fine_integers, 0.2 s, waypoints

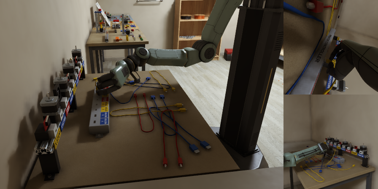R 814 46 58, 91 -22 -35, 25 96 7, 0, tips 21 42 129, 26 68 132, 8 54 76, -14 52 67. Base. Camera 979 885 434, -37 -82 -43, -91 41 -1
81400,4628,5798,2915,19058,-1098,0,2087,4245,12862,2625,6843,13183,798,5396,7595,-1352,5152,6693,0,0,0

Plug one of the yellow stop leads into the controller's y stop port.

81385,4576,5170,2898,19094,-1108,0,2385,5911,11966,2774,5141,12074,799,5398,7540,-1346,5067,6740,1,0,-1
